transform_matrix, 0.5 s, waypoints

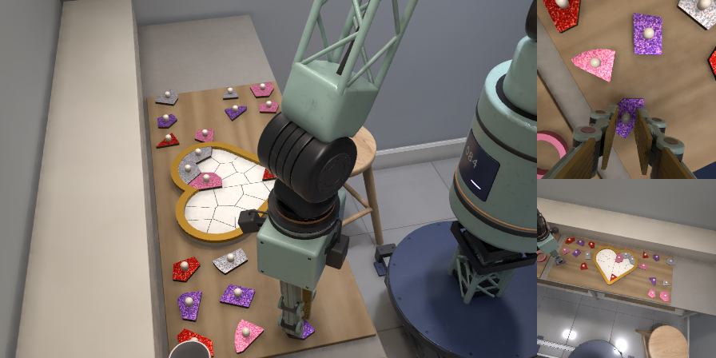R 634 318 44, 0 0 -100, -59 -81 0, 24. Base. Camera 772 752 783, -15 -70 -70, -98 22 -1
matrix: 0.807 -0.591 0.002 0.634 -0.591 -0.807 -0.001 0.318 0.002 -0.001 -1.000 0.044; gripper: 0.024
base: 0.000 0.000 0.000

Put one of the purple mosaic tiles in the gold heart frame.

matrix: 0.806 -0.591 0.003 0.634 -0.591 -0.806 0.000 0.318 0.002 -0.002 -1.000 0.046; gripper: 0.000
